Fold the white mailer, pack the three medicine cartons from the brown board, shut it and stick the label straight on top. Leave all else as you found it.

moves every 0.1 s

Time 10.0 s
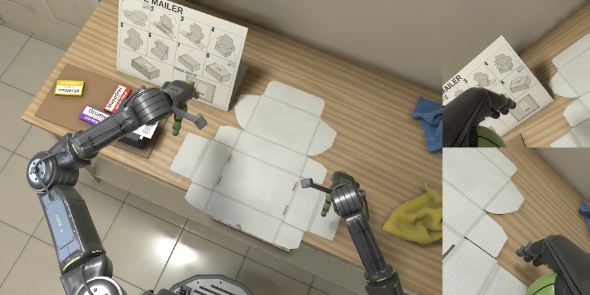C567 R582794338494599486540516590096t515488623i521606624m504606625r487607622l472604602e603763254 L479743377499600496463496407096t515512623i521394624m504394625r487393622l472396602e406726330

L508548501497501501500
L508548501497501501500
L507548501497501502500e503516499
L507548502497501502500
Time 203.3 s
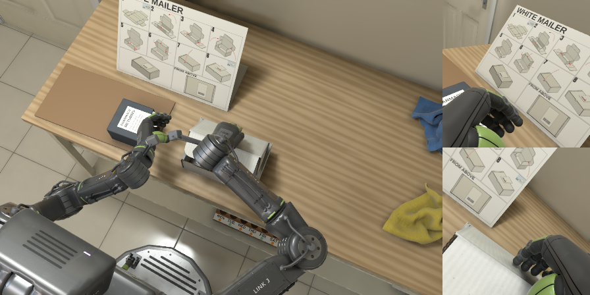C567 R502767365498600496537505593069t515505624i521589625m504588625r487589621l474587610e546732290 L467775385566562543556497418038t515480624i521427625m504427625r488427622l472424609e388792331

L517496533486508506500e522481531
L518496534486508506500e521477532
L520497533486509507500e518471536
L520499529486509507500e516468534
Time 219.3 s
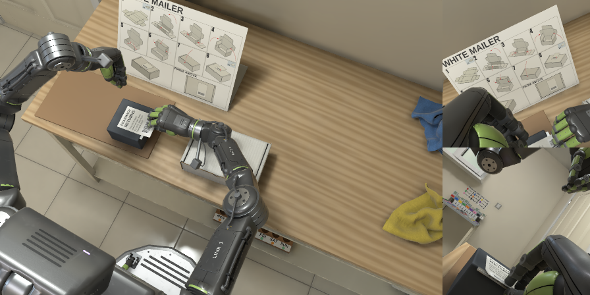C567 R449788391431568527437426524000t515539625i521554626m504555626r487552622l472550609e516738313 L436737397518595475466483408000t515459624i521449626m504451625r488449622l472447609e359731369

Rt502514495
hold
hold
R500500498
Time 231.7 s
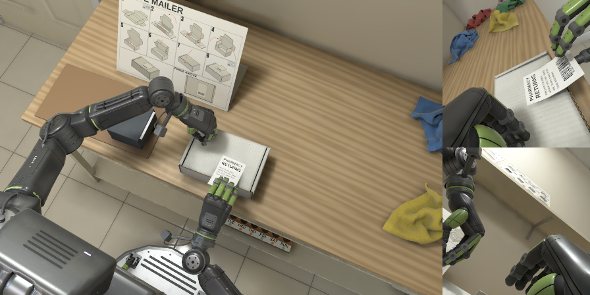C567 R503780342535537586514407534026t515515624i521555626m504557625r487555622l472560609e531784232 L488786376500599487402503520000t513457620i523450625m503450625r488449622l472447609e395754367

R499502498m500495500l500495500 L493506497500507499500e497501500
R499501498m500495500l500495500 L495511498500503500500t500509503i500497501m500499501e496502499
R499500499t500509499i500498499m500500499r500497499l500493500 L496513498t500508503
R499500499t501514499i500496499m500500499 L498510499
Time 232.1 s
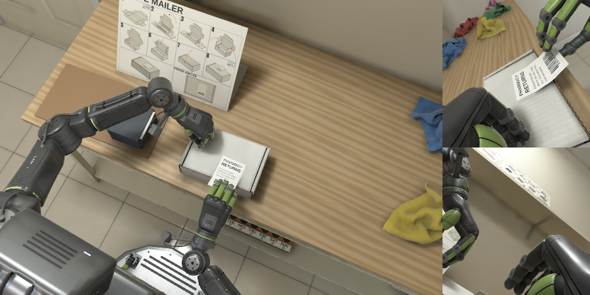C567 R503781342535537586514407534021t515515624i521550625m504552625r487551622l472554609e531784231 L486789376500599488404503528000t513458621i523449626m503449626r488449622l472447609e393755366

Rt501518498i500494498m500500499 L499504499
Rt501513498m500499499 Lt501500501i499500500
Rt501511498i499493498m500495499r500498500 Li499501500
Rt500507498i499494498m500494499 Lt501499501
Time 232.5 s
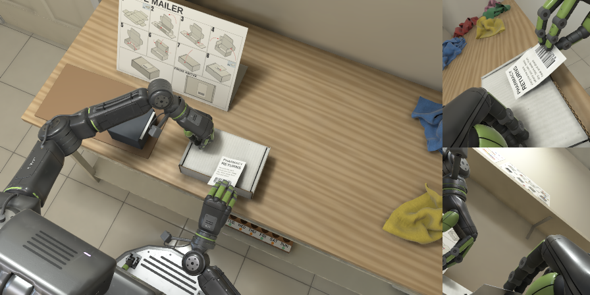C567 R503781341535537586514407535000t516533622i521545623m504551624r487548621l472550609e530784231 L486791376500599488404504528000t514463624i522448626m503450625r488449622l472447609e393756366

Rt500506499 Lt501497500m500499500
Rt501508498i500494497m500496499 Lt501497500
R499493501501501503500t501509498m500497500 Lt501496500i499501499m501500500
R500483503503501507500
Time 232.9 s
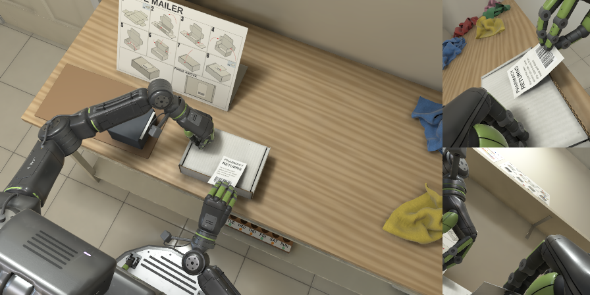C567 R503781342535538586515407534000t516533623i521544623m504548624r487547621l472549609e530784232 L486791376500599488404503528000t514460624i522449626m504450624r488449622l472447609e393756366

R500477505504502510500t500509498e499503510 Lt501499500i499502499
R501476506504502511500m501497499e497505512 Lt501497499i500503499
R501478509504502510500m501496498e494507514 Li500504499
R500482514504502510500t500509497e491508519
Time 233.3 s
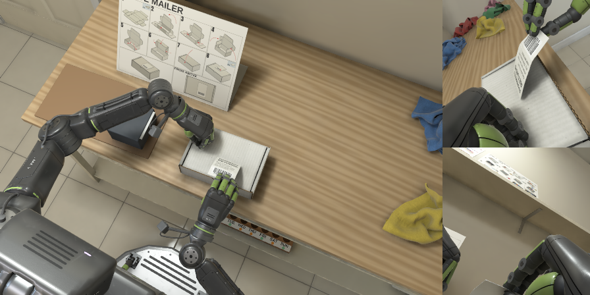C567 R504771345531538587532409528000t516534623i522545623m504547625r487547621l472549609e529786237 L486791376500599488404503528000t515459624i521449626m504450624r488449622l472447609e393756366

R500488519504502510500
R500495522504502508500
R499499523503502506500
R499501524
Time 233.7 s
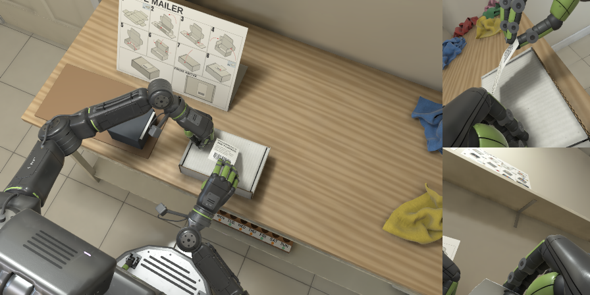C567 R504768353529537588543412522000t516534623i522545623m504547625r487547621l472549609e523790246 L485791376500599488404503528000t515459624i521449626m504450624r488449622l472447609e393756366

R499501518
R499500507
hold
hold
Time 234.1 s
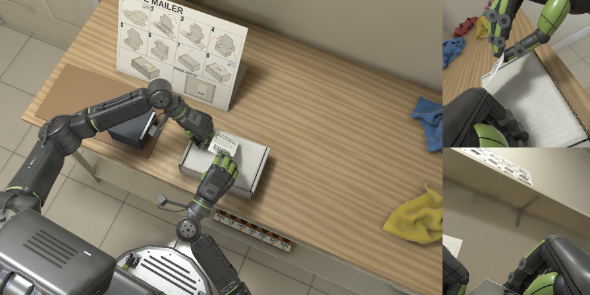C567 R504769359529537588545413522000t516534623i522545623m504547625r487547621l472549609e522790250 L485791376500599488404504528000t515459624i521449626m504450624r488449622l472447609e393756366

R500499499
hold
R500500499
hold
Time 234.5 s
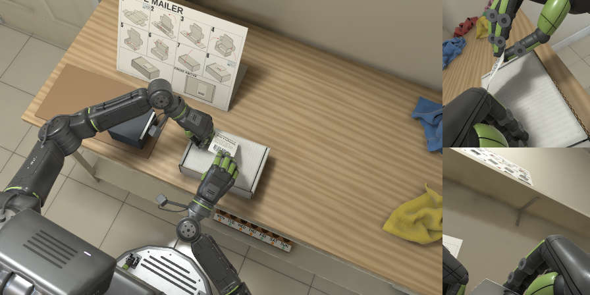C567 R504769359529537588544413522000t516534623i522545623m504547625r487547621l472549609e522790250 L485791376500599488404504528000t515459624i521449626m504450624r488449622l472447609e393756366

R500499499
hold
hold
L496498501
R499499500500500499500t501509497m500496498 L492495502
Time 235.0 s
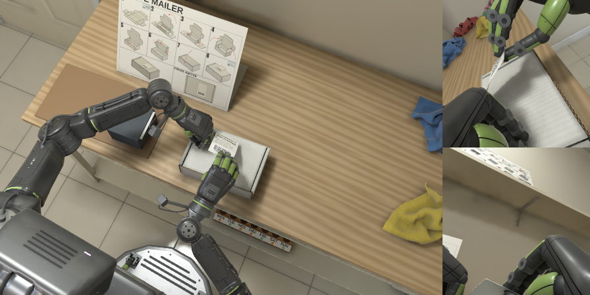C567 R504769359529537588544413522000t516534623i522545623m504547625r487547621l472549609e522790250 L485791376500599488404503528000t515459624i521449626m504450625r488449622l472447609e393756366

R499497501498499496500 L490491504
R500496501497498493500 L489488506
R501495501497498492500 L490487508
R501495502497498491500 L491488508
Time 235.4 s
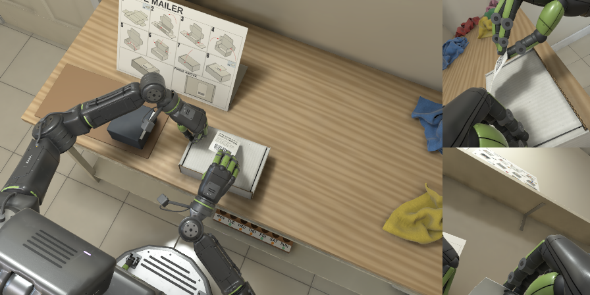C567 R504768360530537588538411525000t516534623i522545623m504546625r487547621l472549609e525789250 L481787378500599487404503527000t515459624i521449626m504450625r488449622l472447609e390754367

R501495502497498491500 L494493505
R501495502497498492500 L498497502
R500497501498499495500
hold
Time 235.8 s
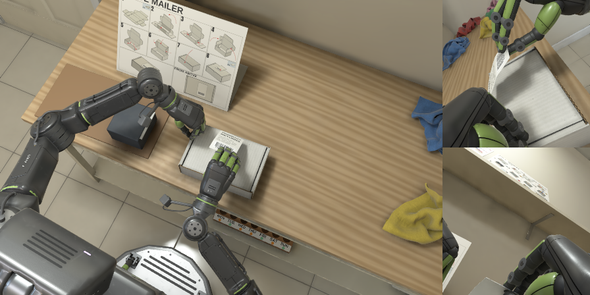C567 R505766361532537587526408530000t516534623i522545623m504546625r487547621l472549609e528786251 L479785381500599487404503527000t515459624i521449626m504450625r488449622l472447609e389753368

hold
hold
R499509498500499499500
R498518497
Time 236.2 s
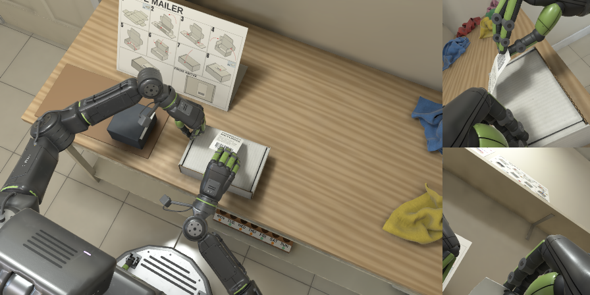C567 R505767361533537587525408530000t516534623i522545624m504546625r487547621l472550609e528787250 L479785380500599487404503527000t515459624i521449626m504450625r488449622l472447609e389753368

R498519497500499499500
R498518497 L502498498
R498519494498500501500 L517496493
R497520490496500502500 L533494488
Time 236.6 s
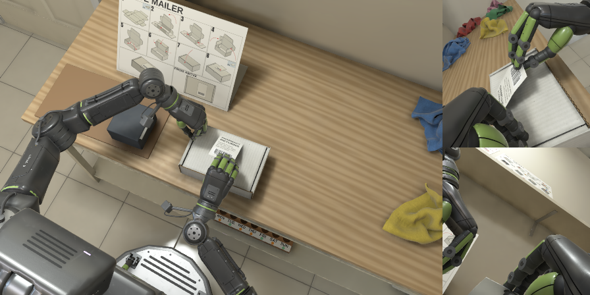C567 R504777360532538587524408532000t516534623i522545624m504546625r487547621l472549609e527788247 L482785379500599487404503527000t515459624i521449626m504450625r488449622l472447609e392753368

R497518491495500502500e500500494 L542498483
R498514494495500502500 L543504481
R499510497495500501500 L536509484
R499507499496500501500 L526513488
